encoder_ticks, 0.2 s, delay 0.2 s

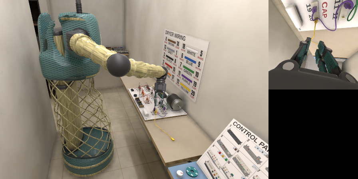R joints 87 56 72 110 68 102 -22, 651 -409 973, -10 -55 -83, 98 -20 1, 26. Torso joints 806. Base. Camera 441 -1426 1589, 3 89 -45, 100 -2 3
3039,2685,2863,3295,2819,3213,1795,26,806,0,0,2048

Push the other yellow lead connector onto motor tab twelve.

3025,2731,2918,3174,3003,3174,2022,26,808,0,0,2048
